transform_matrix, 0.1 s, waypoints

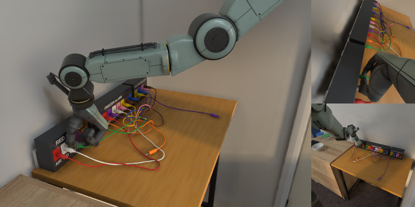R 661 326 42, 24 41 -88, -16 -88 -45, 0, tips 20 44 129, 25 67 131, 8 54 76, -14 52 68. Camera 131 798 494, 44 -80 -41, -88 -48 0
matrix: 0.957 -0.158 0.242 0.661 -0.247 -0.880 0.405 0.326 0.149 -0.448 -0.882 0.042; gripper: 0.000; thumb: 0.020 0.044 0.129; index: 0.025 0.067 0.131; middle: 0.008 0.054 0.076; ring: -0.014 0.052 0.068

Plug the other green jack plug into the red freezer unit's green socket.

matrix: 0.958 -0.142 0.248 0.673 -0.237 -0.879 0.414 0.328 0.159 -0.455 -0.876 0.044; thumb: 0.026 0.068 0.114; index: 0.031 0.043 0.114; middle: 0.008 0.054 0.075
